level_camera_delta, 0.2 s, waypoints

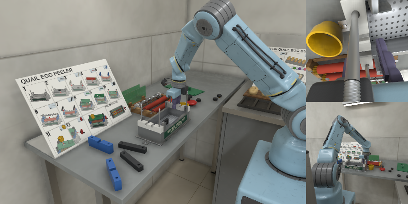R 115 405 961, -1 100 1, -56 0 -83, 27. Base. Camera 474, 0 38 93, 100 0 0

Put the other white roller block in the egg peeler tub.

R500476501500497500500 B500500500
